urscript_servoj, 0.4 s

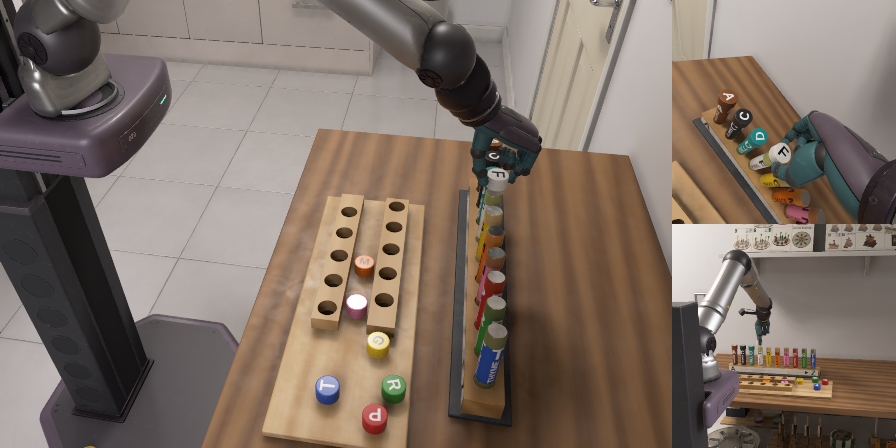R joints 11 50 6 73 27 28 -50, 721 -15 165, 0 0 -100, 93 36 0, 15, tips 15 25 124, 15 68 125, 7 44 68, -10 41 60, -21 40 55. Torso joints 776. Base. Camera 613 -753 685, -14 74 -65, 98 18 -1
servoj([0.1891, 0.8643, 0.1095, 1.2676, 0.4770, 0.4807, -0.8760])
rq_move(214)
set_thumb([0.015, 0.025, 0.124])
set_index([0.015, 0.068, 0.125])
set_middle([0.007, 0.044, 0.068])
set_ring([-0.010, 0.041, 0.060])
set_little([-0.021, 0.040, 0.055])
set_torso([0.776])
set_base([0.000, 0.000, 0.0000])

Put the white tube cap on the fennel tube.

servoj([0.1951, 0.8639, 0.1134, 1.2694, 0.4786, 0.4801, -0.8823])
rq_move(253)
set_thumb([0.016, 0.030, 0.124])
set_index([0.016, 0.063, 0.125])
set_middle([0.007, 0.044, 0.069])
